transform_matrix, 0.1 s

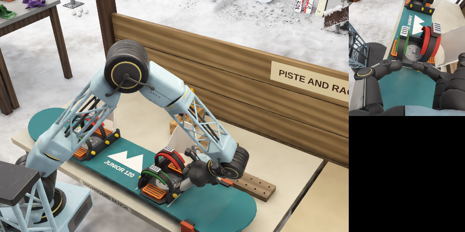R 379 -366 168, 20 75 -63, 98 -17 12, 22, tips 0 -23 158, 30 125 157, 0 22 160, -30 125 157. Base. Camera -652 -810 1239, 75 33 -58, 36 -93 -6
matrix: 0.020 0.979 0.204 0.379 0.640 -0.170 0.750 -0.366 0.768 0.115 -0.630 0.168; gripper: 0.022; thumb: 0.000 -0.023 0.158; index: 0.030 0.125 0.157; middle: 0.000 0.022 0.160; ring: -0.030 0.125 0.157
base: 0.000 0.000 0.000

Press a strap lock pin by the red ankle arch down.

matrix: 0.100 0.947 0.305 0.375 0.638 -0.296 0.711 -0.373 0.763 0.123 -0.634 0.119; thumb: 0.000 -0.024 0.158; index: 0.030 0.125 0.156
